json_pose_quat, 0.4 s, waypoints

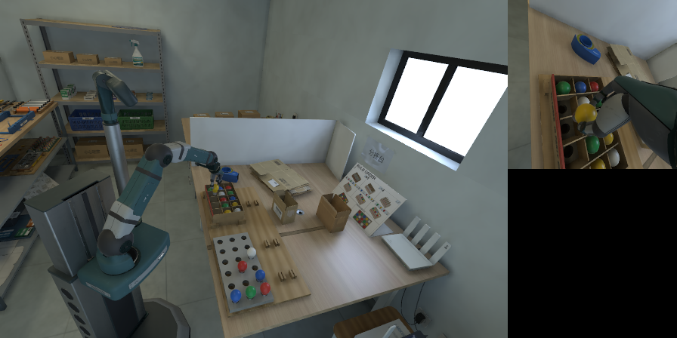R 118 629 921, -4 -18 -98, 13 97 -18, 25, tips 16 20 124, 15 74 125, 7 44 64. Base. Camera 692 -426 1761, -27 82 -51, 93 37 10
{"arm": {"position": [0.118, 0.629, 0.921], "rotation": [0.012, -0.069, -0.993, 0.090], "gripper": 0.025, "thumb": [0.016, 0.020, 0.124], "index": [0.015, 0.074, 0.125], "middle": [0.007, 0.044, 0.064]}, "base": [0.000, 0.000, 0.000]}

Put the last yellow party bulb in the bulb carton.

{"arm": {"position": [0.089, 0.646, 0.891], "rotation": [0.010, -0.047, -0.995, 0.090], "gripper": 0.009, "thumb": [0.015, 0.028, 0.123], "index": [0.016, 0.067, 0.124]}}
